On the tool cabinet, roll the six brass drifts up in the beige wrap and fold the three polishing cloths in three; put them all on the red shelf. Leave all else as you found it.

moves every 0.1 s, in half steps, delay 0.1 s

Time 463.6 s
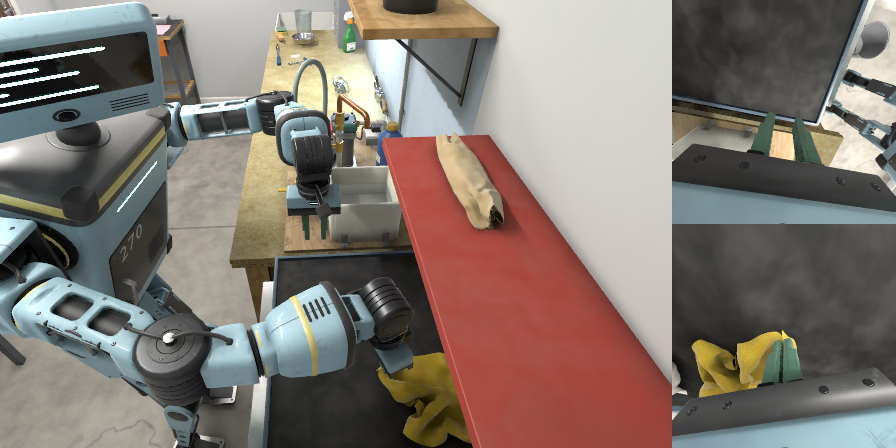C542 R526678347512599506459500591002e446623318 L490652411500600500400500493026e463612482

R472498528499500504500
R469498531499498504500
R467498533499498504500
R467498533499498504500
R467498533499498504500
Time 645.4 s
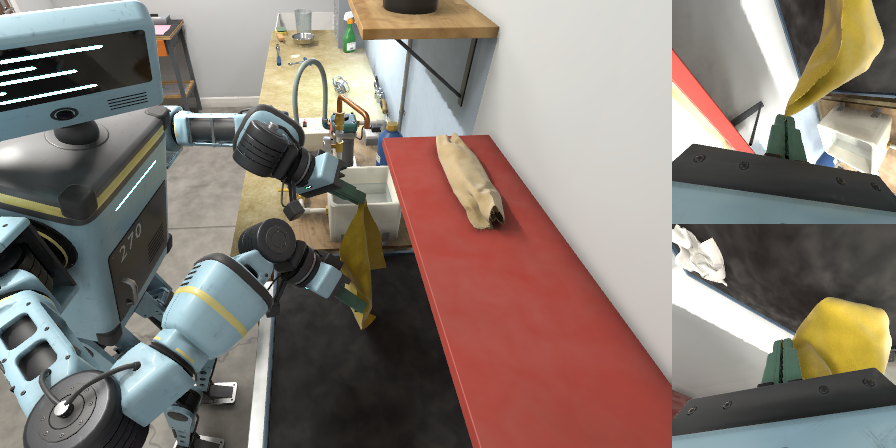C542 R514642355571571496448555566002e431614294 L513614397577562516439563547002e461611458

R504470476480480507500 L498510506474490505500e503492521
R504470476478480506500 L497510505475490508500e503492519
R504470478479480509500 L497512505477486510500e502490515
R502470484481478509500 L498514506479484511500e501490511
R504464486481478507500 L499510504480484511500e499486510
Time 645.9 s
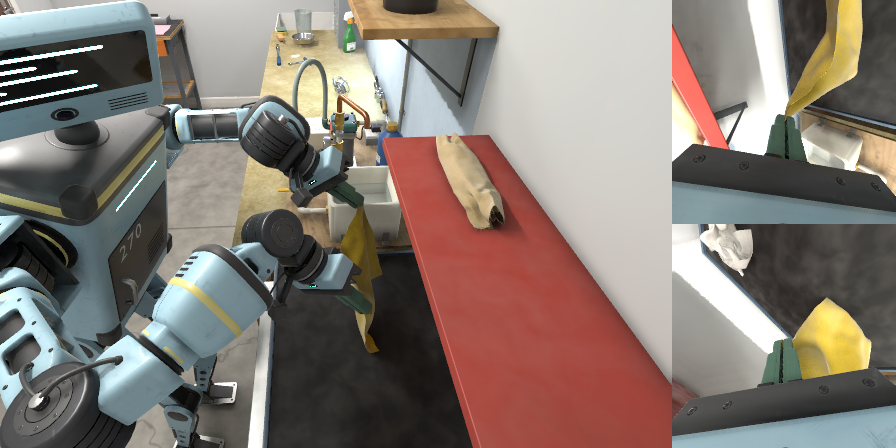C542 R514633349566575495433561543002e429608293 L513617398570570510430567524002e462608463

R503466488481478509500 L497512503480484511500e499486510
R503468490481478509500 L497510503480484511500e499488510
R505466489481478509500 L498510501480484511500e497488510
R504472491483482508500 L498510499483486510500e497486510
R502474492486484507500 L498508501485488509500e499486510
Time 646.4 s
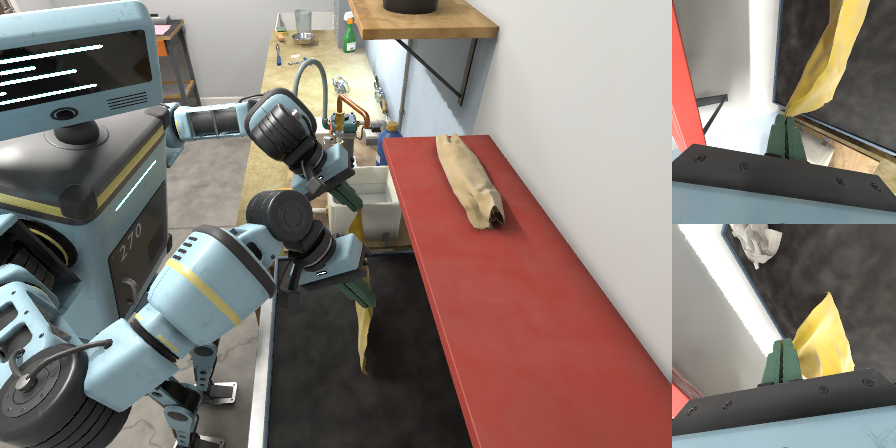C542 R515624346561579494422560518002e430602296 L512620399562578506422562502002e462604465

R500484494490488506500 L499508502490492508500e500494508
R501484496493492504500 L500504500493494504500
L498500499495496503500
R501500498
hold
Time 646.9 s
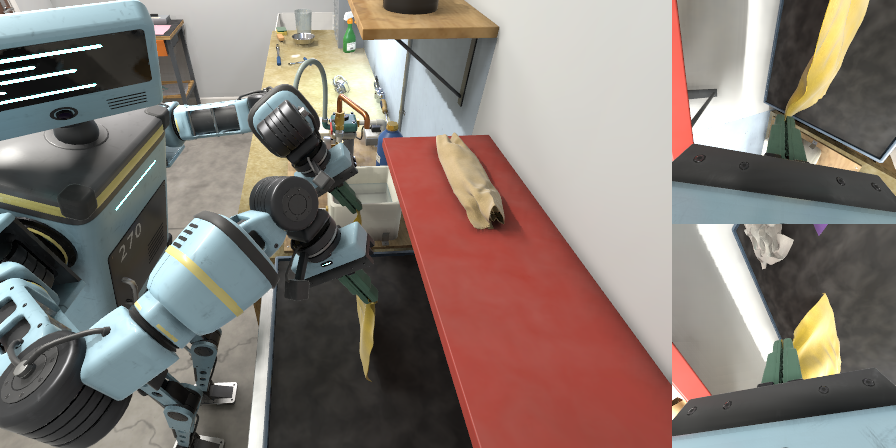C542 R515621345558581493419558509002e430600297 L512621399558581504419558494002e462604466

hold
hold
R500500500500498500500
hold
hold
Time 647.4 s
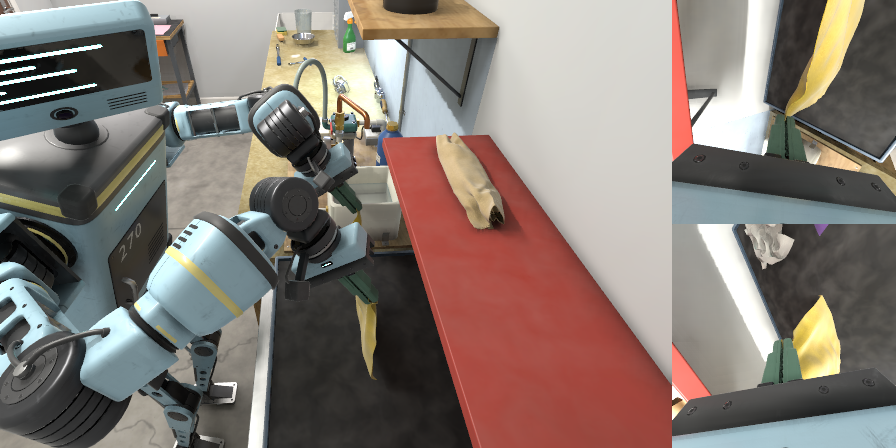C542 R516621345558581494419559509002e430600297 L512621399558581504419558494002e462604466

hold
hold
hold
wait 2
R500508500 L499506502
R501516498499500502500 L501514502499502502500
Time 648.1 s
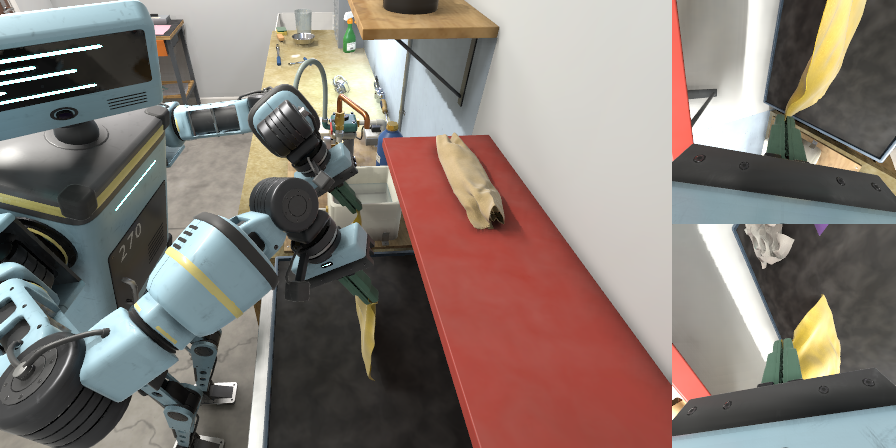C542 R516622345558581494419559509002e430600297 L512622399558581504419558494002e462604467

R501522498500500506500 L501524504501502504500
R499526498500498506500 L497528503500500506500
R490528497500498506500 L489526501500500506500
R482526497501500504500 L484524500500500506500
R480524499501500504500 L480524499498500506500
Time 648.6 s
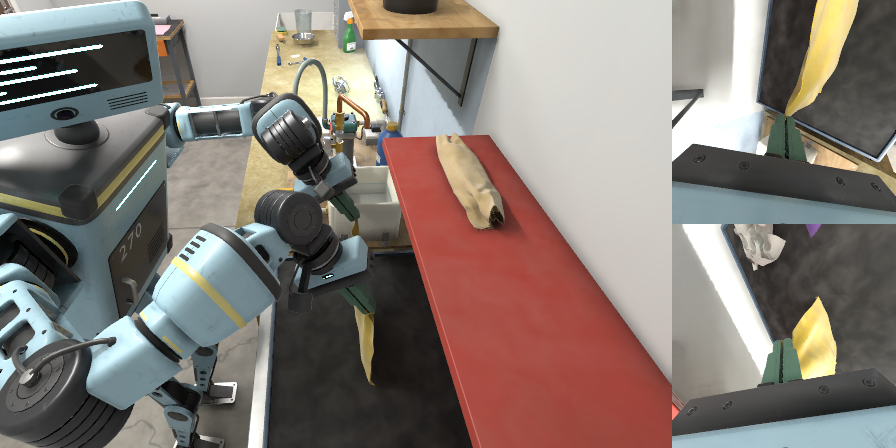C542 R514628344554584495417555508002e430603295 L510628399554584504416554495002e463608468

R480524499501500504500 L480524499e502502509
R480524499500500506500 L480524499501500504500e499490510
R478524498 L480524499501500504500e500496508
R478522498501500504500 L478524498499500504500
R478524498501500504500 L478526498498500506500
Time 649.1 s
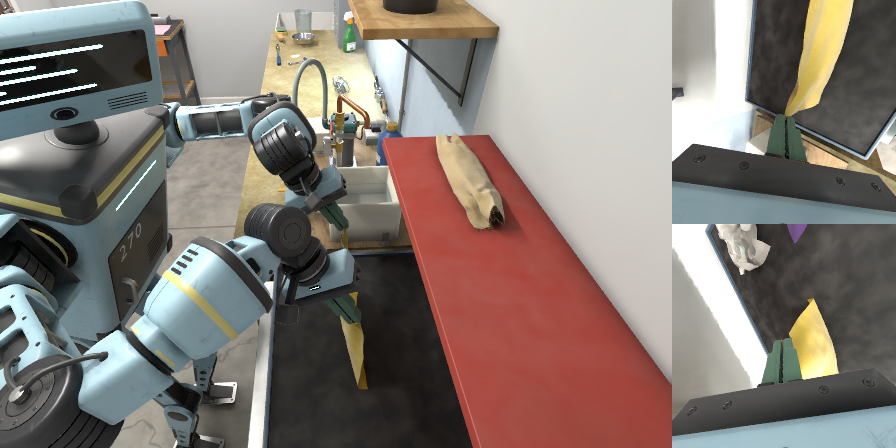C542 R508635344551586495415551509002e428605292 L504635399551586504414552495002e463609470

R478524498501500504500 L478522498e500500506
R478524498499500504500 L478522498501500504500e498488508
R478520498499500504500 L478522498501500504500e498494506
R478520498501500504500 L478522498498500506500
R478524498502500507500 L477524500498500506500
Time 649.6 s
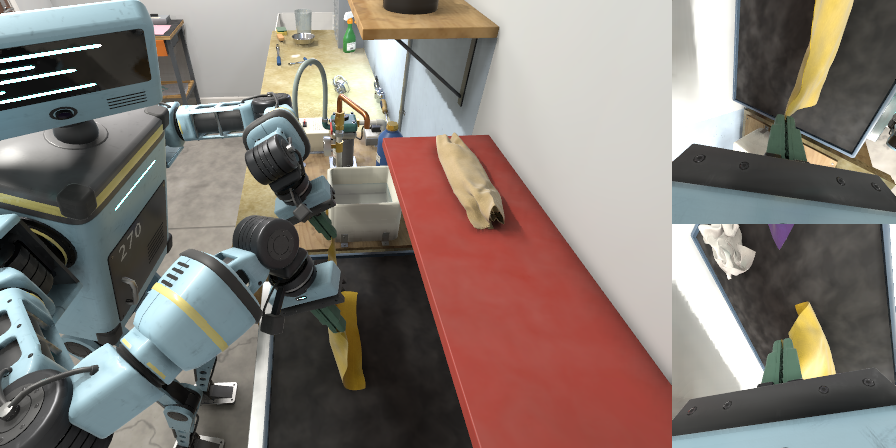C542 R502641343548588495413548509002e425608289 L498641399548588503412548495002e463609472

R477522500500500506500 L475520500500500506500
R478518498500500506500 L478518498500500506500
R480514497500500506500 L480514497500500506500e500496500
R486510498500500506500 L486512498500500506500e499486504
R490506499 L490508499e499486504
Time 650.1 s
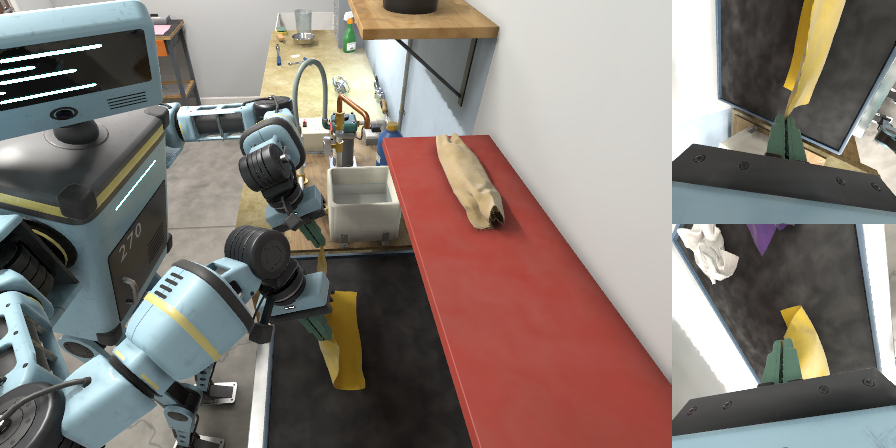C542 R497646343543590496410543509002e423609287 L493646398543590503410543495002e463610472

R494504500
hold
hold
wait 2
R502500501
R506500500 L506500502
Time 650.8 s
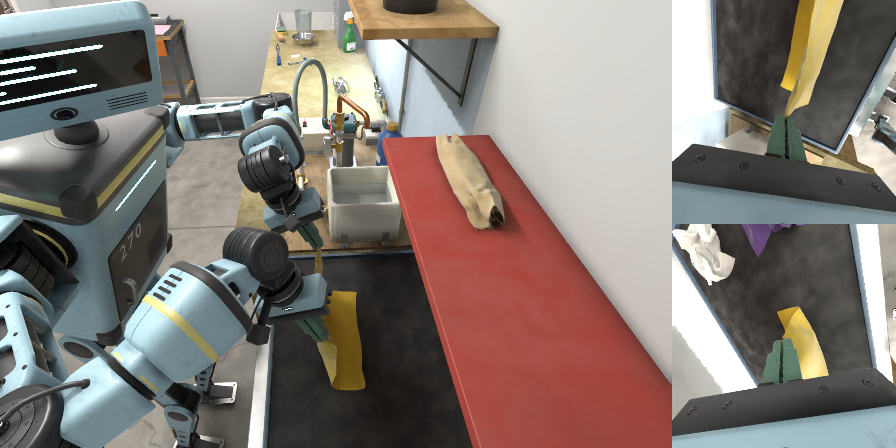C542 R496646343542591496410543509002e423610287 L492646398543590503410543495002e463609472

R512500501 L512502503499498502500
R518502501 L518502503498498501500
R522502502 L522502504
R524502502 L524502502
R525502500 L524502502
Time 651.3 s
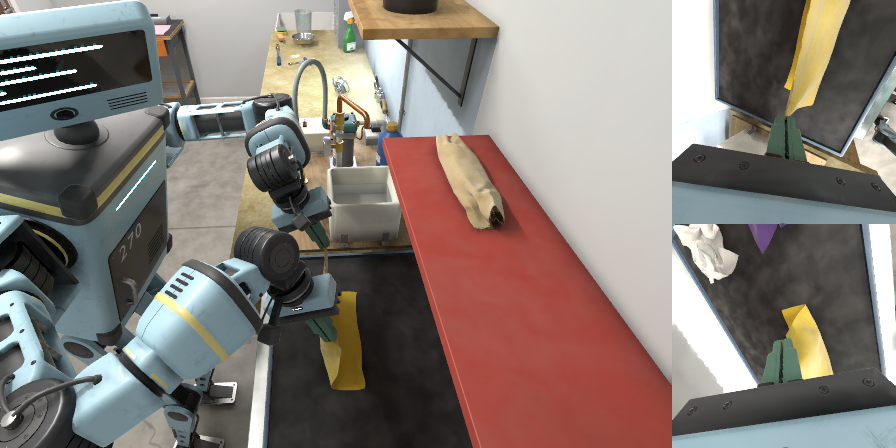C542 R501647343542591496410542509002e426610289 L497647399542591503410542493002e463610473

R525504500 L524504502
R524508502 L524506502
R522512502 L523512500
R520514501 L520516501
R518516501 L518518501
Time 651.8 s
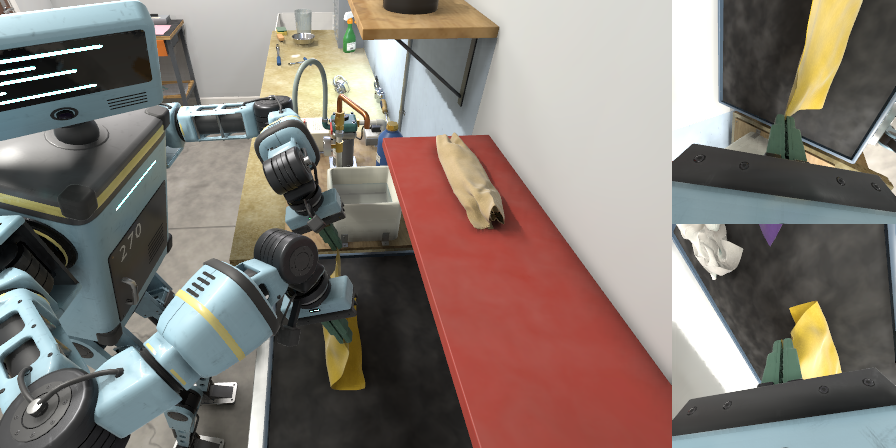C542 R507649344542591496410542509002e429611292 L503649399542591503409542493002e463611472

R518518501 L516518500
R516520502e508502508 L516518500
R516520502 L518518503
R516518500 L516518502
R516520500 L516520500
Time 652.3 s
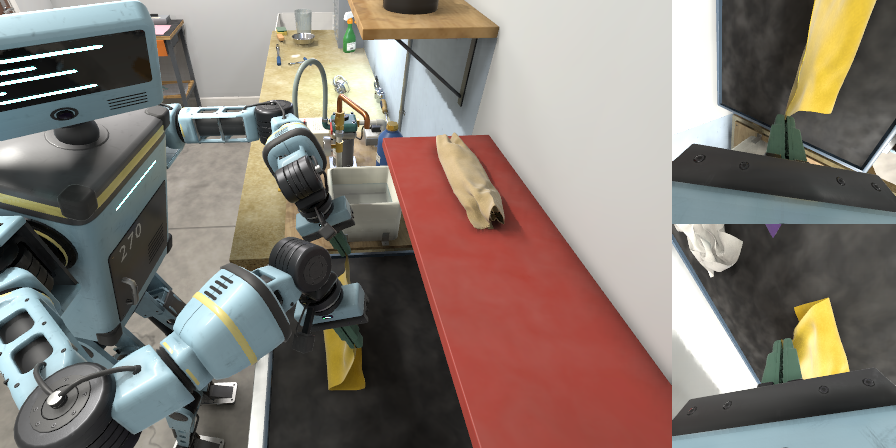C542 R512654344542591496410542509002e431613295 L508654400542591503410542493002e463614472

R516518502 L516520500
R516518502 L515520500
R512518501 L512518501
R510516501 L510514501
R508512500 L508510500
